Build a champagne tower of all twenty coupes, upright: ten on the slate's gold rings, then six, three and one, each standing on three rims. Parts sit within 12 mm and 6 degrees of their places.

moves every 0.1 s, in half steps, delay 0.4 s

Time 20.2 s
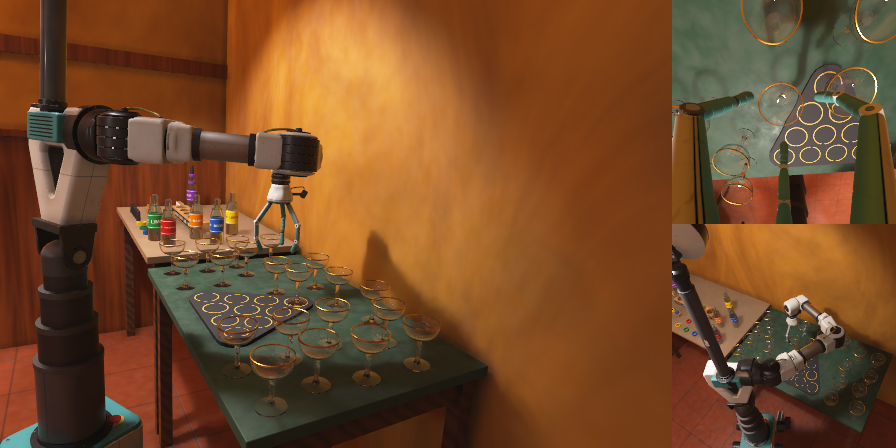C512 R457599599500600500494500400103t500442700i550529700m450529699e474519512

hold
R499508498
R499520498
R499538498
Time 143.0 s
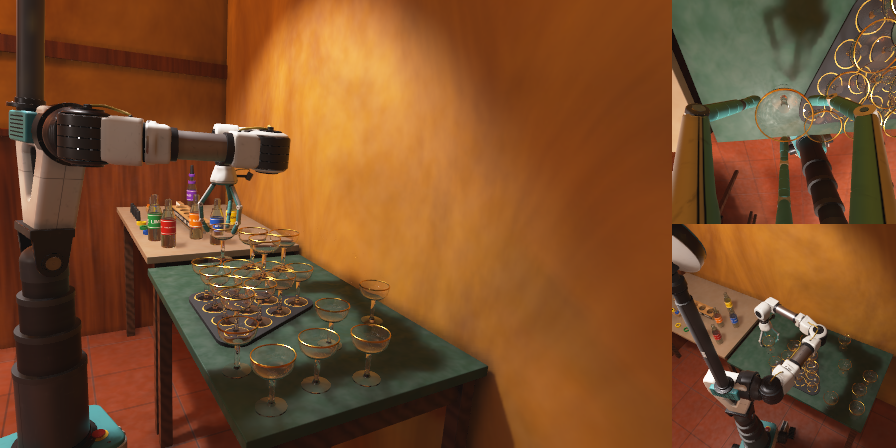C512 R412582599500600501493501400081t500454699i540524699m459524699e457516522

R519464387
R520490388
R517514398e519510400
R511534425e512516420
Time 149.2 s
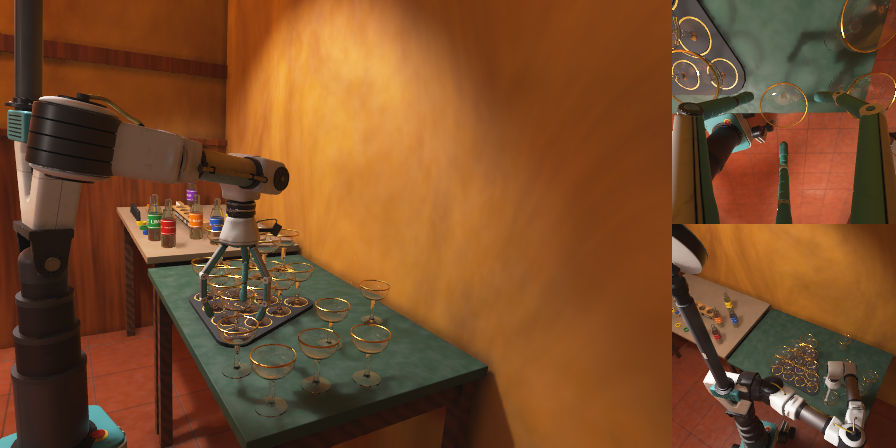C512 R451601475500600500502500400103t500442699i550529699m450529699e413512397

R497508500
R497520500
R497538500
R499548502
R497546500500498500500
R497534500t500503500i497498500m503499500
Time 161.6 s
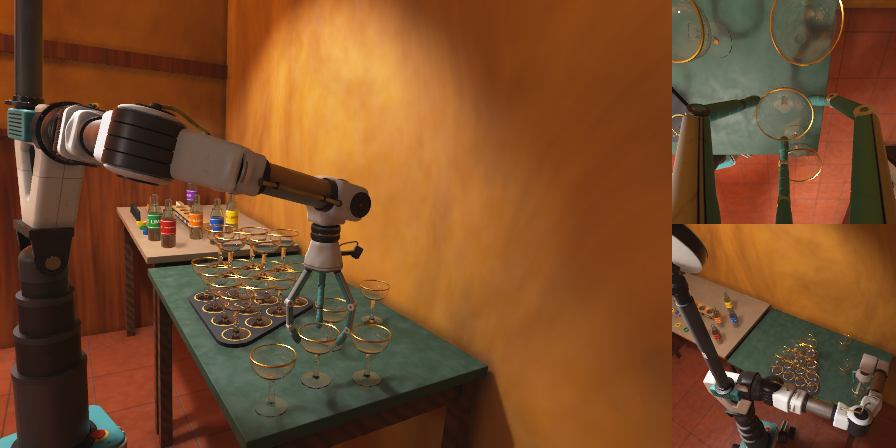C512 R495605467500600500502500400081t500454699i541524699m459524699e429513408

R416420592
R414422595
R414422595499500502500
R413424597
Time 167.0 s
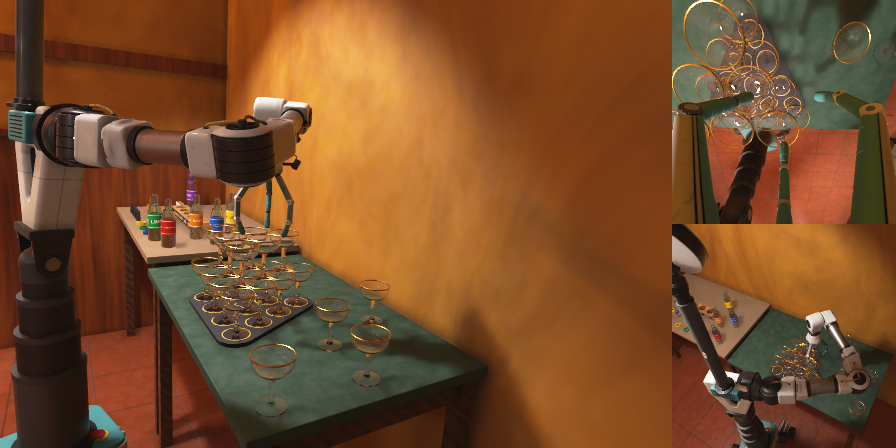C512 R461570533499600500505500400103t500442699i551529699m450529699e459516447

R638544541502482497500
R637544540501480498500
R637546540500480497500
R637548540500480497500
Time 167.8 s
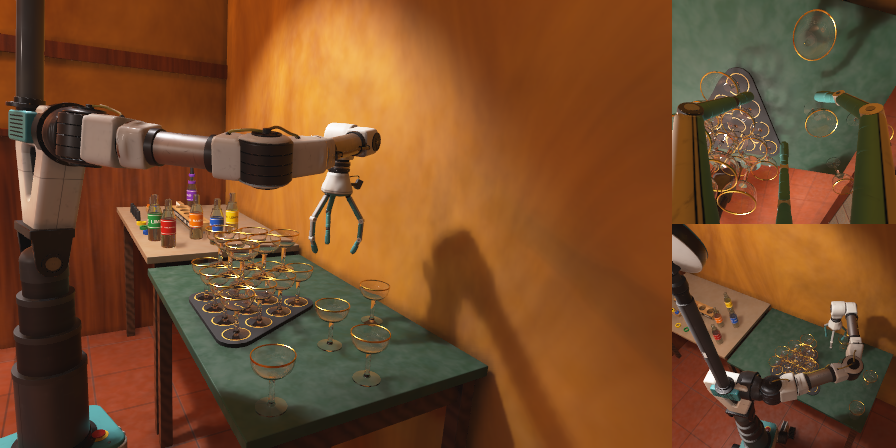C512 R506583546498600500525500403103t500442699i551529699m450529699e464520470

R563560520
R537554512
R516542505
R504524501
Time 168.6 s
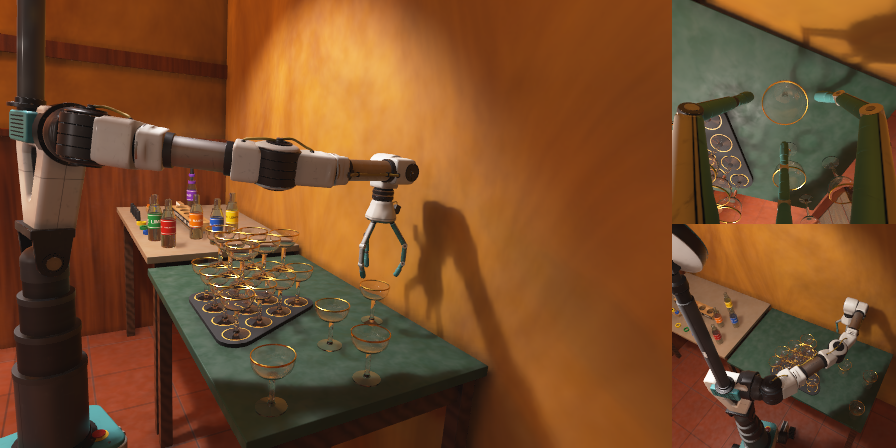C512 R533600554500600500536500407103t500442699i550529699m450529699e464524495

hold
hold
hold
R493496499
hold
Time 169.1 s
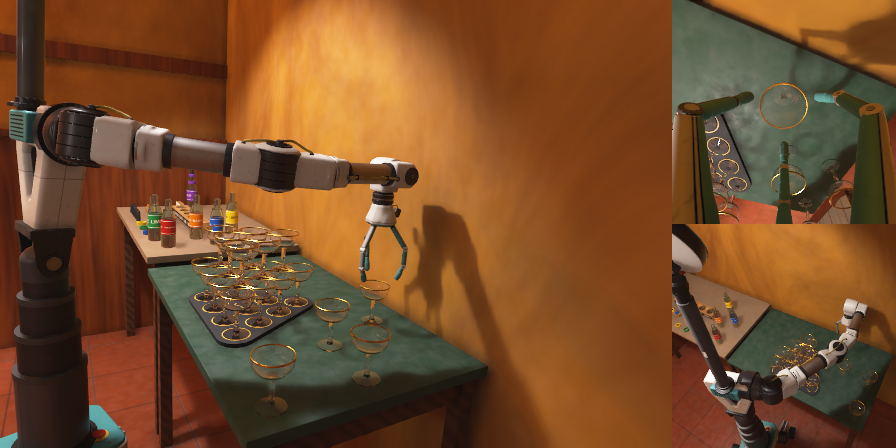C512 R533601554500600500536500407103t500442699i550529699m450529699e464524495

hold
R496496499
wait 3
R496506499
R496520499
R496538499
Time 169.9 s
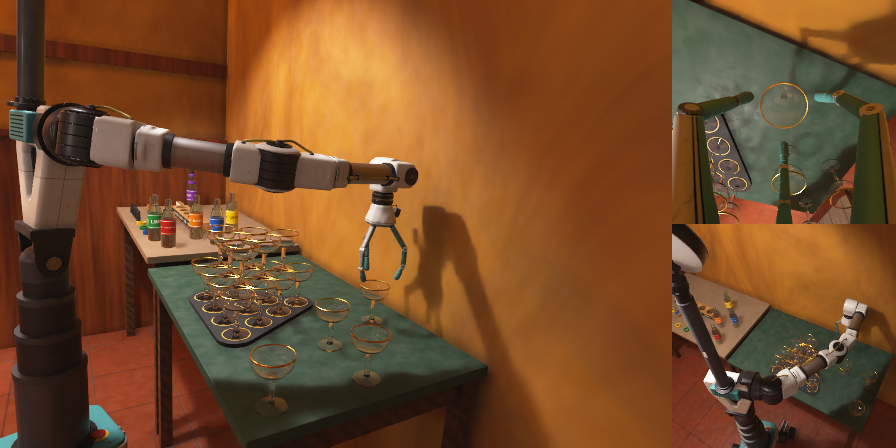C512 R533601554500600500536500407103t500442699i550529699m450529699e464525494

R496548499
R496544499
R497532500t500504500i498499500m502498500
R496518499t500509500i493496500m507495500
R496508499t500513500i490494500m510494500
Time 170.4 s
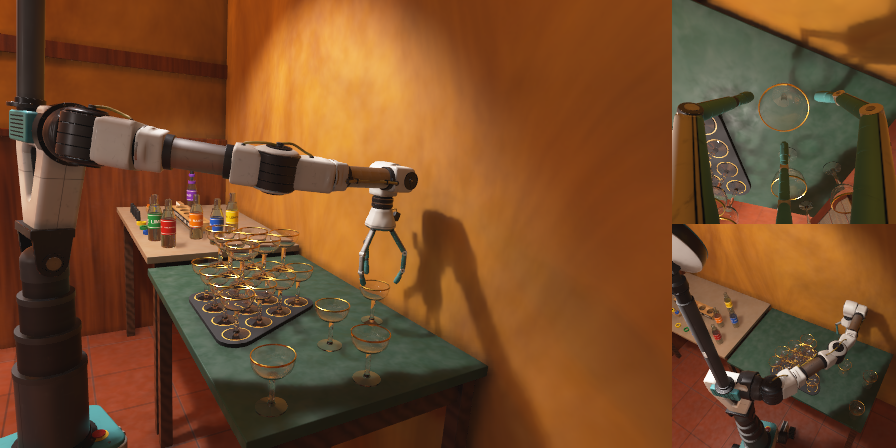C512 R533606554500600500536500407103t500442699i550529699m450529699e464527495

Rt500511500i490494500m510494500
Rt500505500i496498500m504498500
Rt500501500
Rt500506499i492495499m508496499
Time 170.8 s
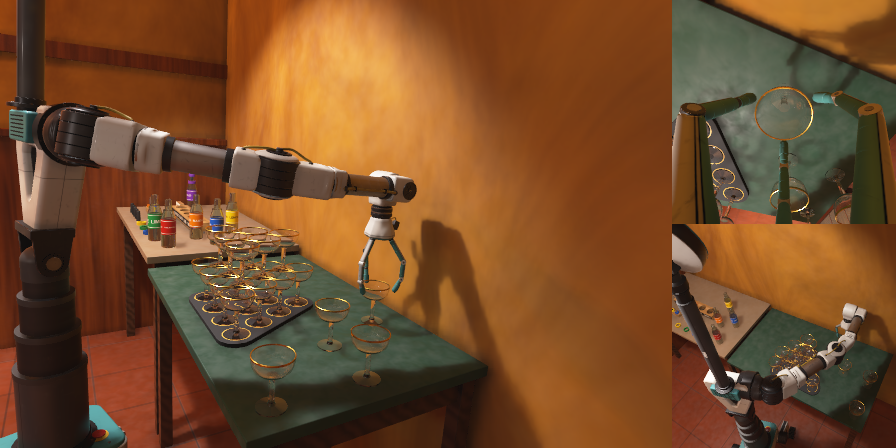C512 R533611554500600500536500407088t500451699i545526699m456525699e463529496

Rt500511499i486491498m514492498
Rt500514498i483489497m517490497
R496494499
R496484499
R493468499t500512499i484490498m516490498
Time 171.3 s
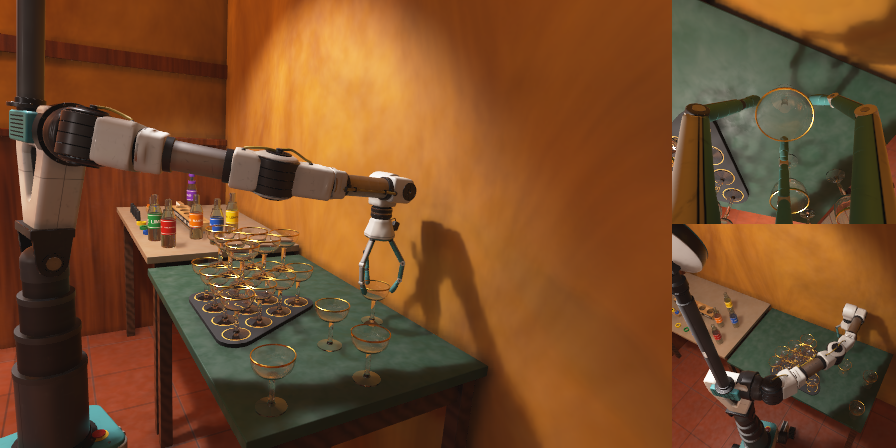C512 R533611554500600500536500407082t500454699i542524699m459524699e463529496

R483442502
R468418502
R449394503500502500500
R436378503500504500500
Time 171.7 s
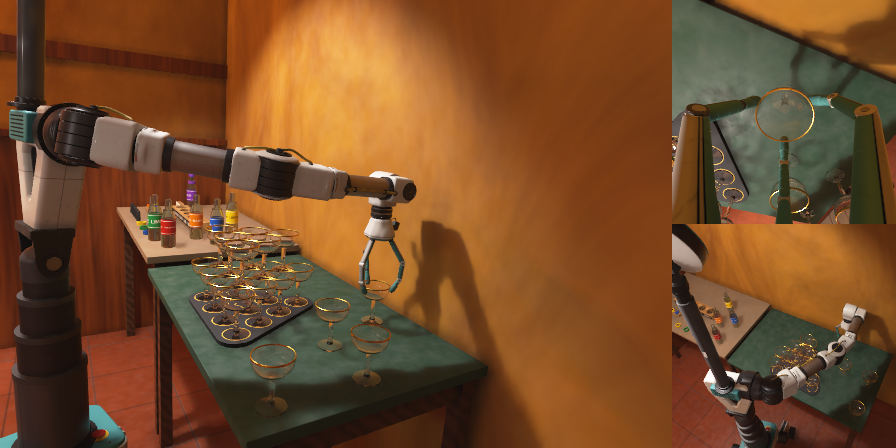C512 R533610554500600500536500407081t500455699i541524699m460524699e464528495

R425368504502508501500
R418366506500510503500
R415368507499512502500
R413370507499512502500
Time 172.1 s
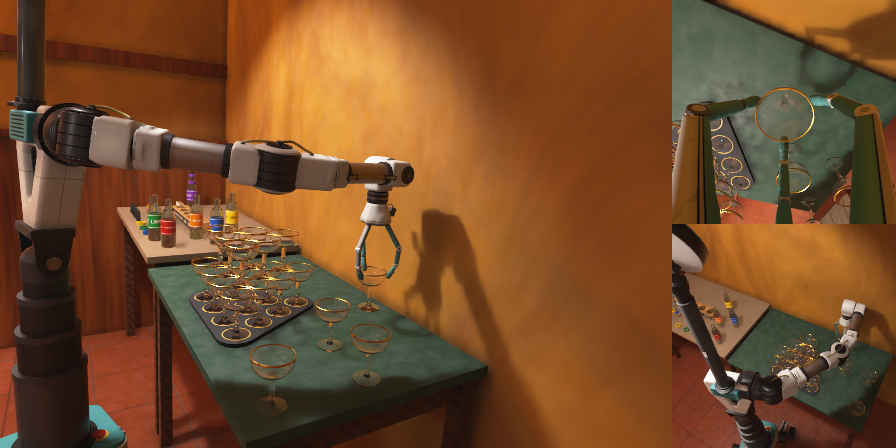C512 R527596554501600500535500406081t500454699i541524699m460524699e465523488

R405374506499512502500e498454473
R401378505499512502500e497460478
R394384508499512502500e497462482
R388388508499512502500e497464490
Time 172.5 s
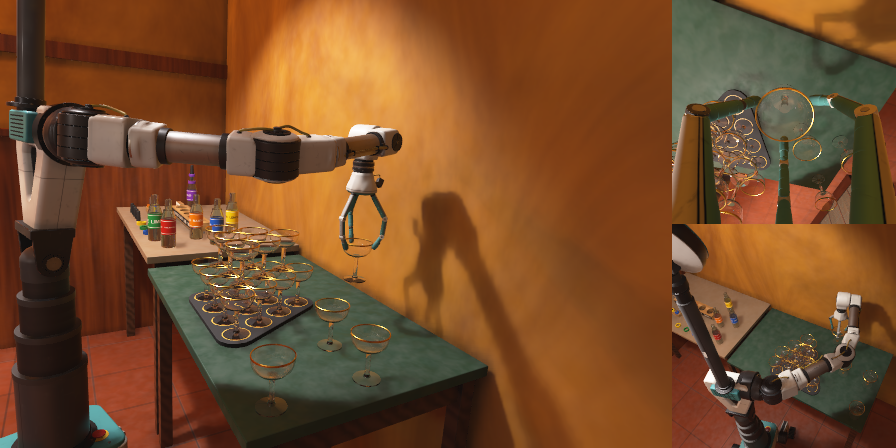C512 R514576555501600500530500405081t500454699i541524699m460523699e465516481

R383396509499512502500e496454489
R377404509499512502500
R373412509500512500500
R367420509500512500500e487426484
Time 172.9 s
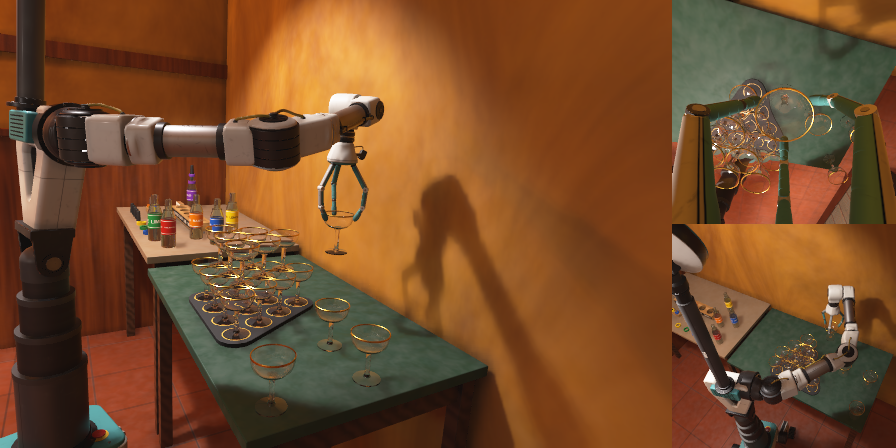C512 R499557557500600500523500403081t500454699i541524699m460523699e465509477

R369434510499512502500e486424486
R371448507499512502500e486432492
R380476506
R394502508500506503500
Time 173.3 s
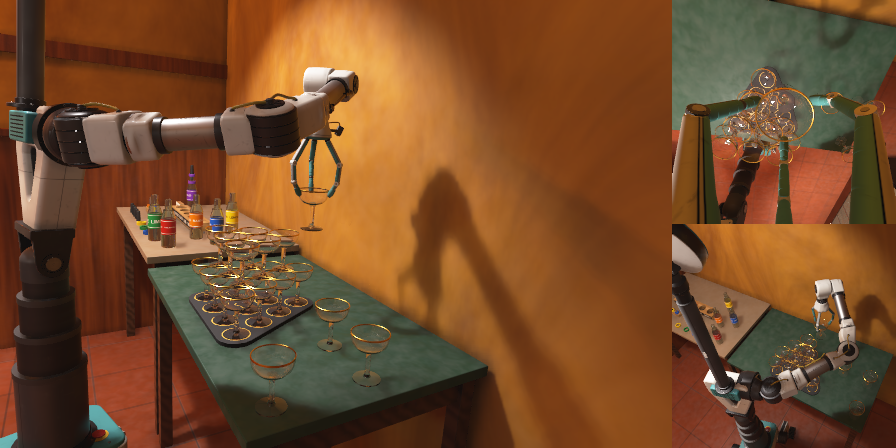C512 R479543558501600500517500401081t500454699i541524699m460523699e464502476

R418528506
R442542502
R466544501
R483536499
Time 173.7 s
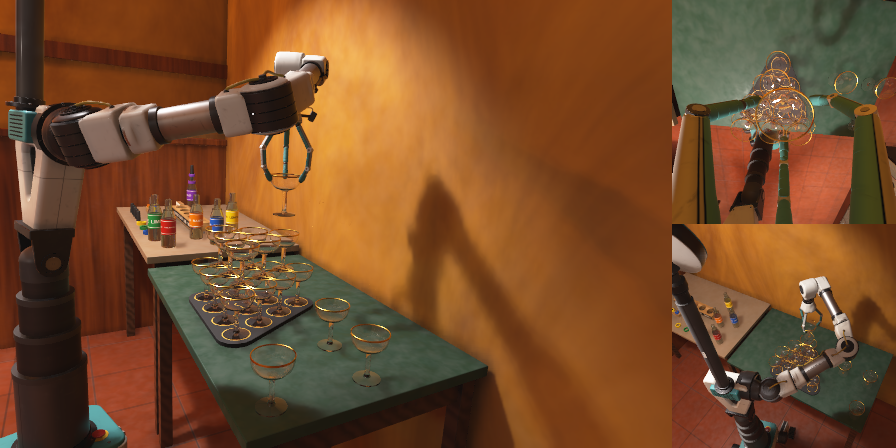C512 R460538560501600500511500401081t500454699i541524699m460523699e462493476

R492522501
hold
Ri484489498
hold
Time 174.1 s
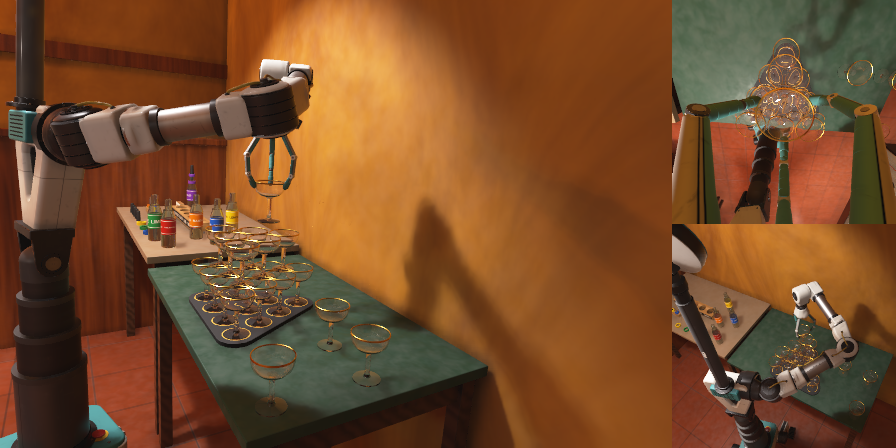C512 R453545560500600500511500401081t500454699i541524699m460523699e463496475

hold
hold
hold
hold
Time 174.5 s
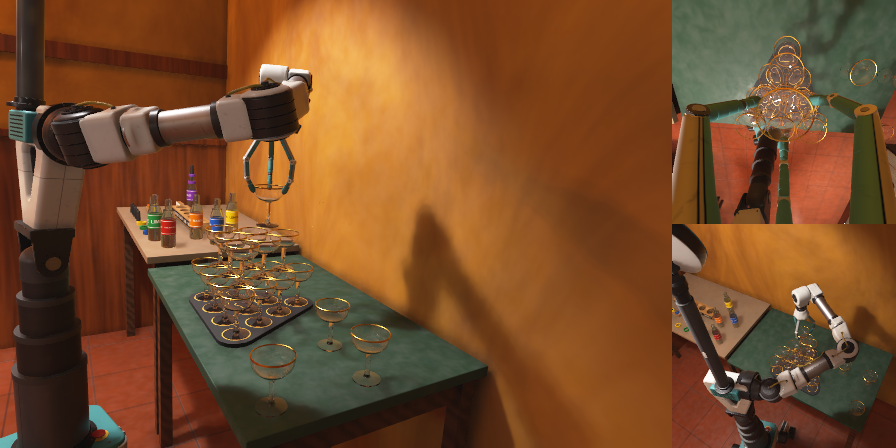C512 R453546560500600500511500401081t500454699i541524699m460523699e463497475

R498498499
hold
hold
R497496500
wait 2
R496506502
R496516502
R496524502
R496524502
R496520502
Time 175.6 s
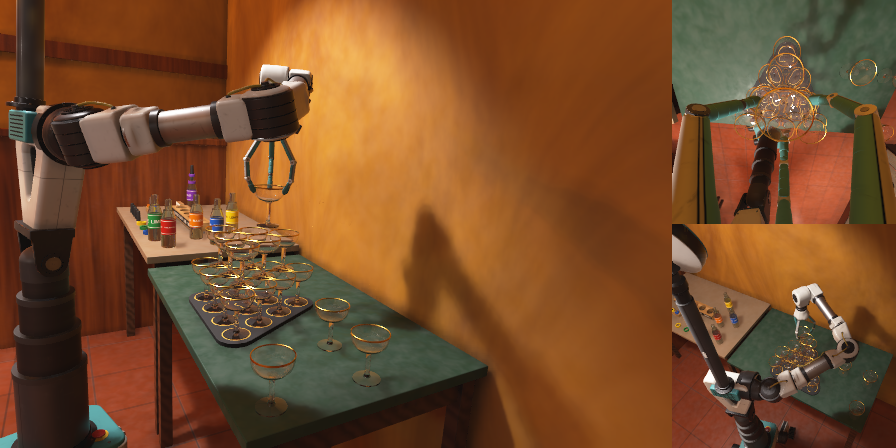C512 R454547560500600500511500401081t500454699i541524699m460523699e463497475

R497516500
R497510500
hold
hold
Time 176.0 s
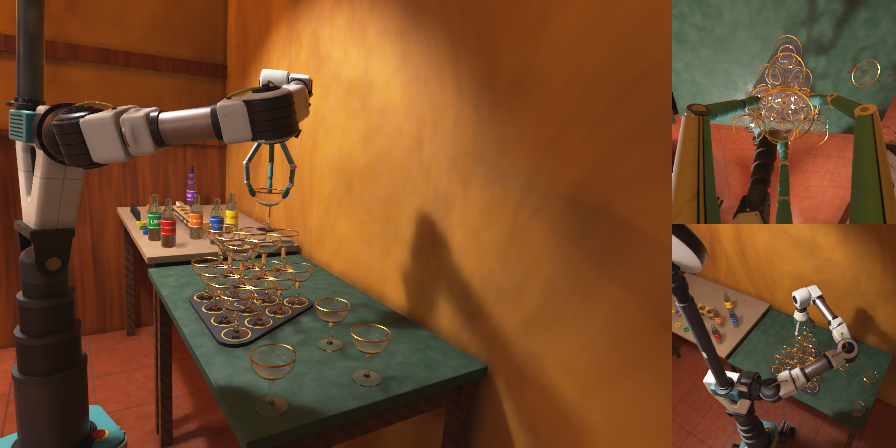C512 R453550561500600500511500401081t500454699i541524699m460523699e463498475

hold
R496498499
R496500499
hold
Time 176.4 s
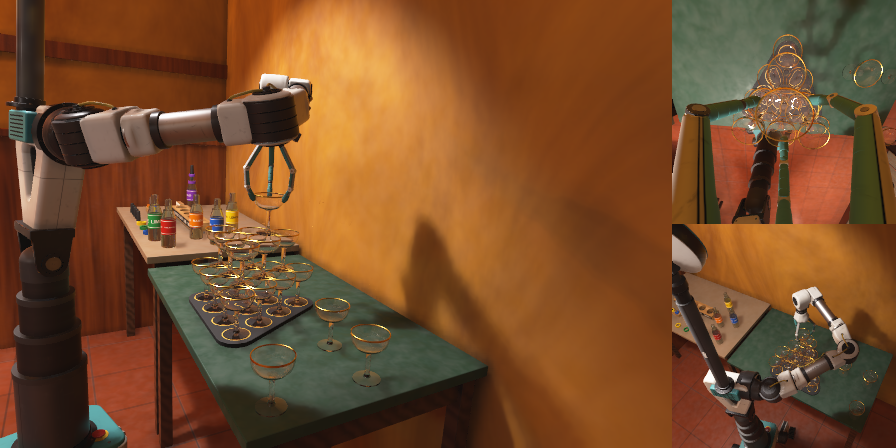C512 R453552561500600500511500401081t500454699i541524699m460523699e463499475

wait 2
Rt500506499i492495499m508495499
R497498500t500501500i500500501m500500501
Rt500499500i501500500m499501500
R497496500t500499500i501501500m499501500
Rt500498500i501501500m499501500
R497494500t500497500i502501500m498501500
R497484500t500495500i504502500m496502500
R497470498i502501500
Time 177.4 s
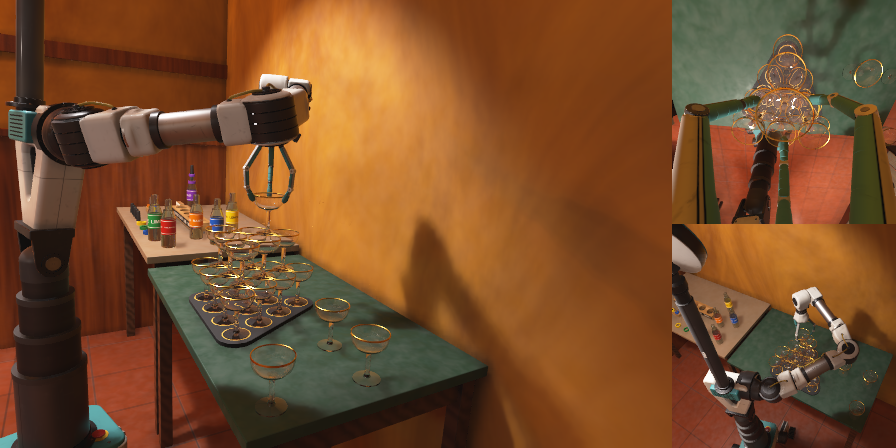C512 R453552561500600500511500401085t500452699i543525699m458525699e463499475

R499450489m498501500
R500434474t500498500i501501500m498501500e492474484
R506432454t500494501i505503500m495503500
R508442432
R513466413
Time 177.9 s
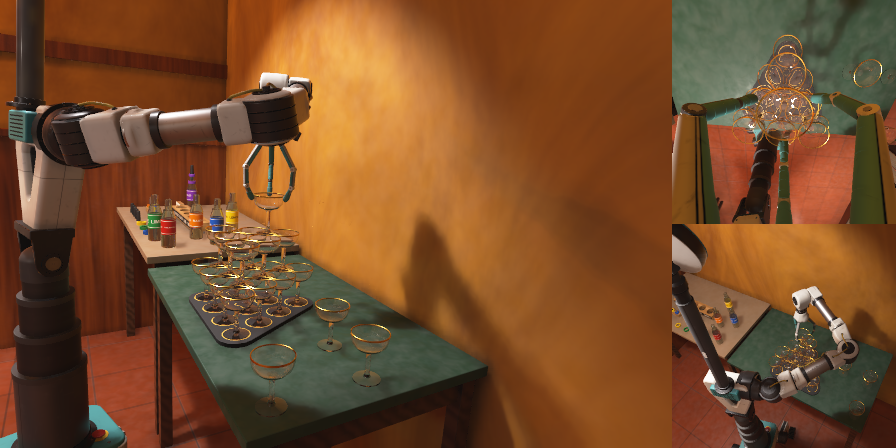C512 R453550560500600500511500401093t500448699i546527699m454527699e463498475

R516492400498502499500
R517522388498504499500
R518544378498506499500
R520560373500506500500
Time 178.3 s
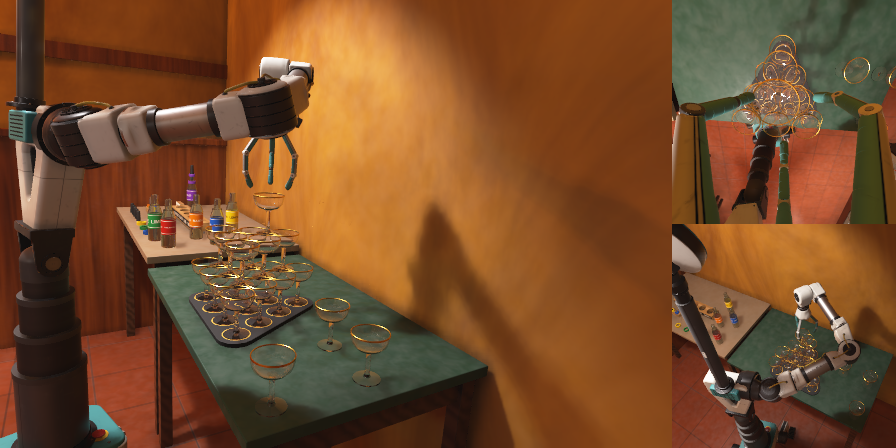C512 R455541553500600500511500401103t500442700i550529699m450529699e462495467

R521570371500506500500
R520576373500506500500
R519580374497508500500
R519580374497508500500
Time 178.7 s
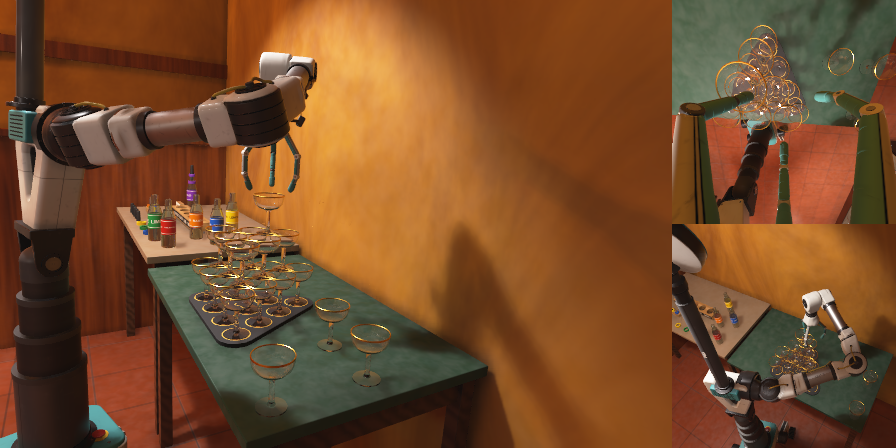C512 R458544535500600500509500400104t500442700i551529699m449529699e458502449

R519580374498508499500
R520580375500506500500
R519582374500506500500
R520580375498508499500
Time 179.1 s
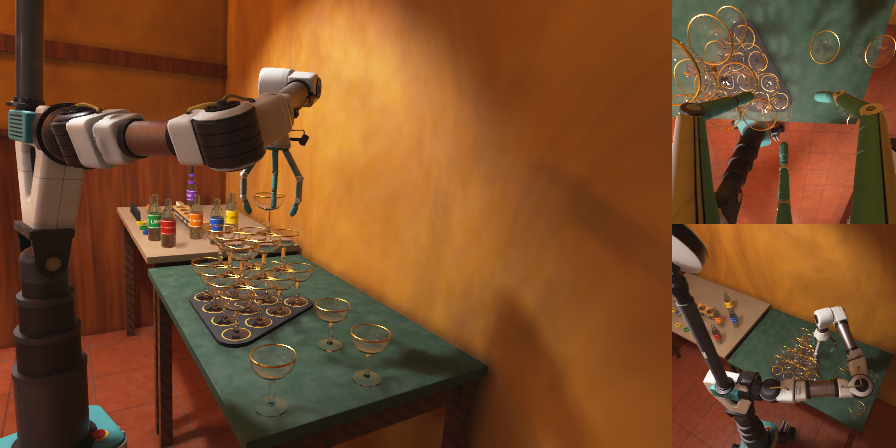C512 R462557515500600500505500400104t500442700i551529699m449529699e449511429

R519580374498508499500
R520578373498508499500
R521576371
R521572368500506500500
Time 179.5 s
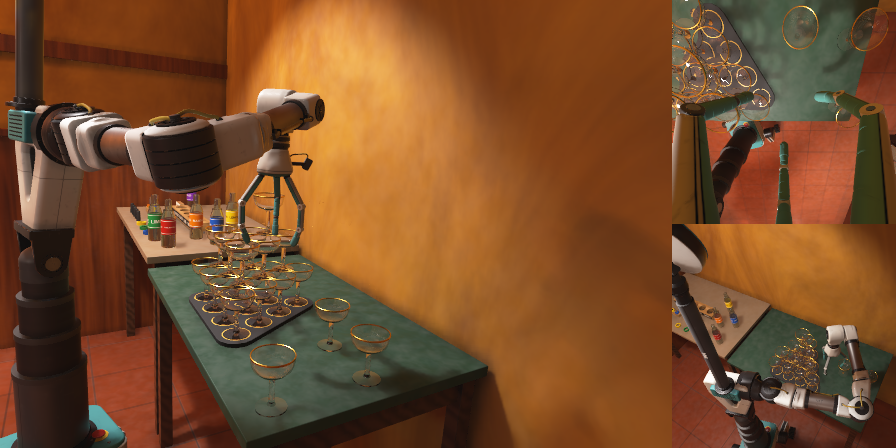C512 R466570495500600501501501400104t500442700i551529699m449529699e434518412

R521568368500506500500
R521564368498508499500
R521558371
R517552386
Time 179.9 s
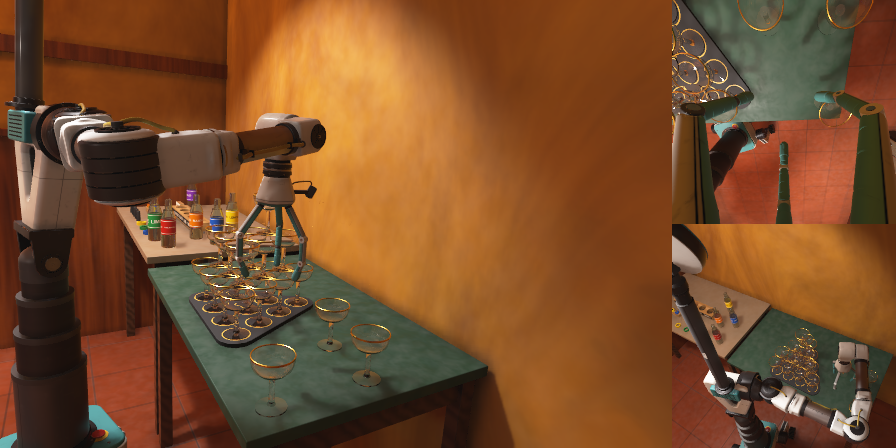C512 R469583475500600500498500400104t500442700i551529699m449529699e419520400

R514548406
R509540438
R503534467
R500520487
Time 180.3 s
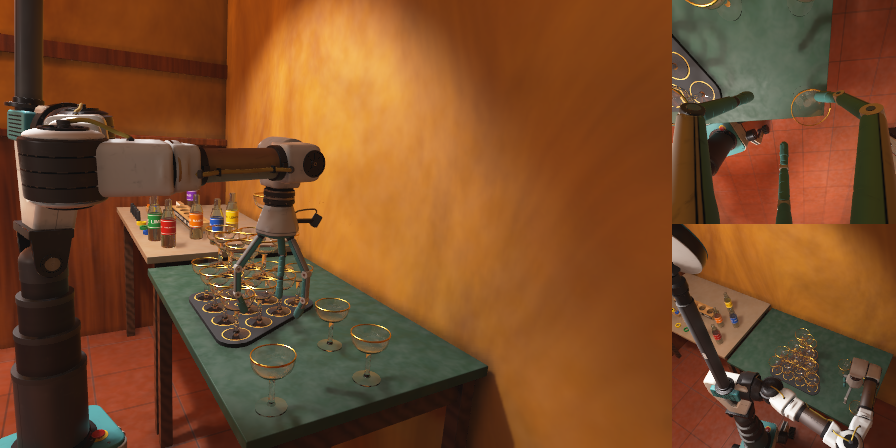C512 R473593455500600500494500400104t500442700i551529699m449529699e406520394

hold
hold
R499498502
hold
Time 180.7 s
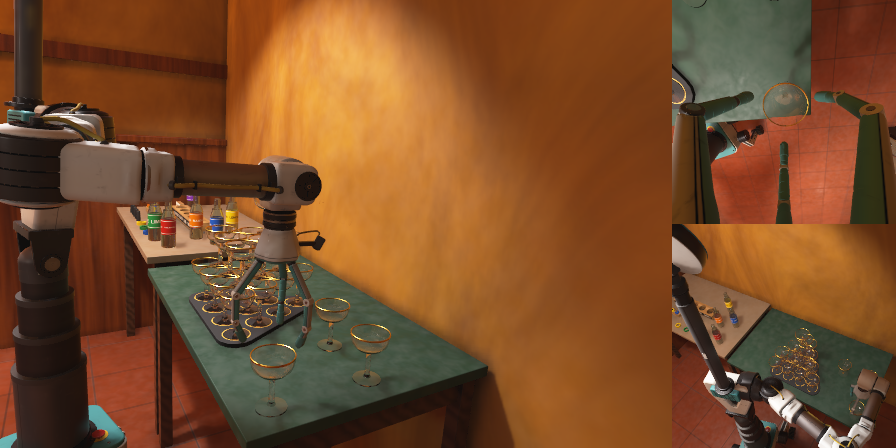C512 R475600444500600500494500400104t500442700i551529699m449529699e402520392

hold
Re495562503
hold
R500498503
Re496562505
hold
Re495562503
hold
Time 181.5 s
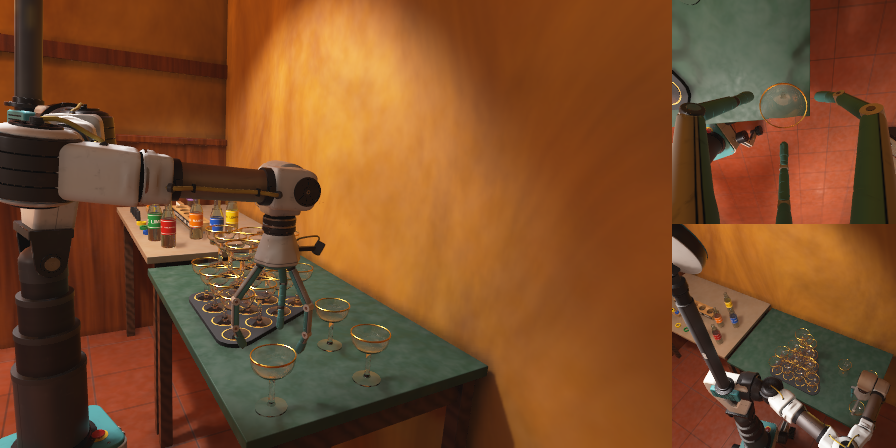C512 R475601444500600500494500400104t500442700i551529699m449529699e402520392

hold
R496508502
R496520502
R496538502500502500500
R497548500
R497546500
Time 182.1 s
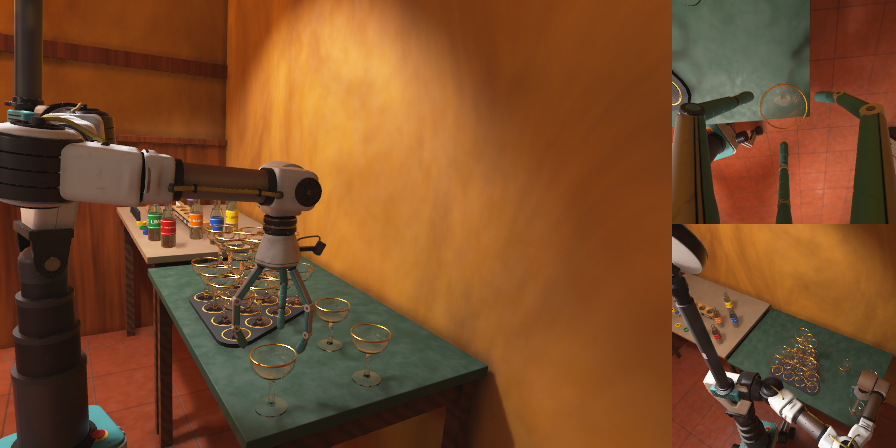C512 R475601444500600500494500400104t500442700i551529699m449529699e403520392

R497534500t500502500i498498500m502498500e502512501
R497518500t500507500i493496500m507496500e500510500
R497510500t500511500i490494500m510494500
Rt500511499i489494500m511494500
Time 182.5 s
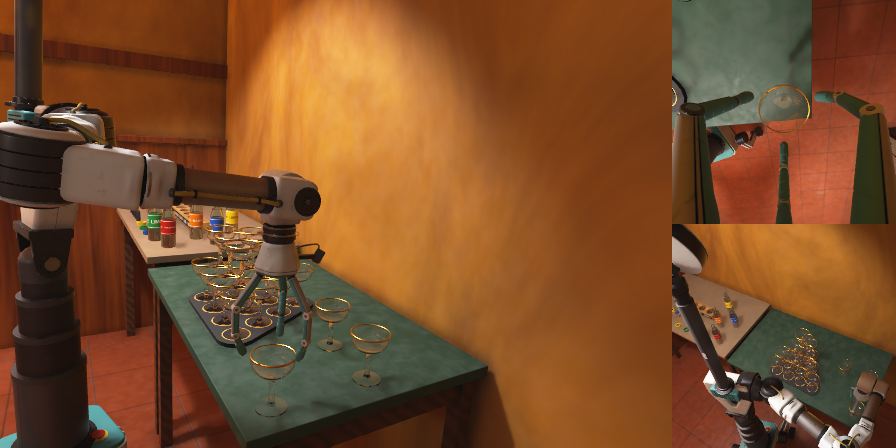C512 R475607444500600500493500400104t500442700i551529699m449529699e403520393

Rt500502499i496498500m504498500
Rt500506499i491495499m509495499
Rt500512499i485492498m515491498
Rt500514499i484491498m516491498
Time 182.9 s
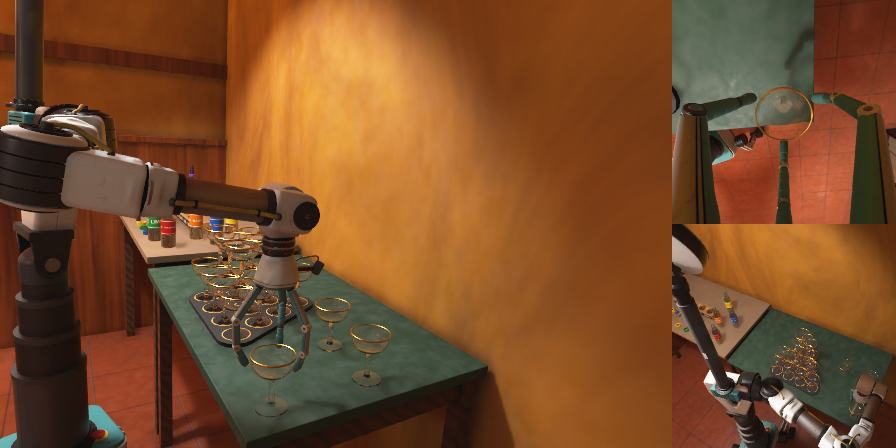C512 R475611444500600500493500400086t500450700i543525699m457525699e404521393

Rm516491498
R497494500
R497484500i485490498
R498470503t500511499
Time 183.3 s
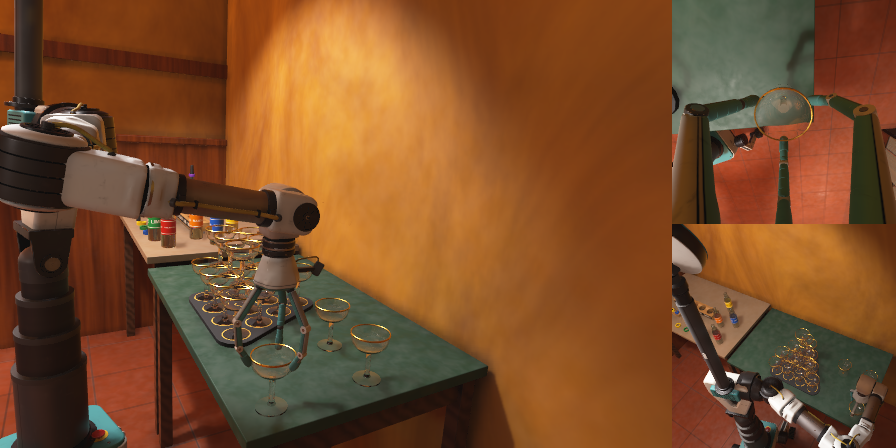C512 R475611444500600500493500400080t500453699i540523699m460523699e404521393

R493444515
R488420528e504494501
R480396548e507494503
R473382566e516496505
R466380581e531494512
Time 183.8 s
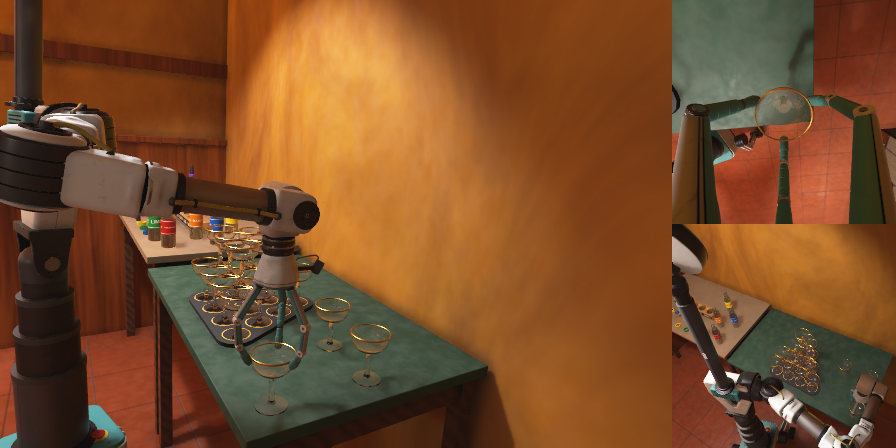C512 R475609444500600500493500400079t500454699i540523699m460523699e403520393

R462382592e543492517
R459390600e558490526
R458396604e568490534
R457400609e577490541
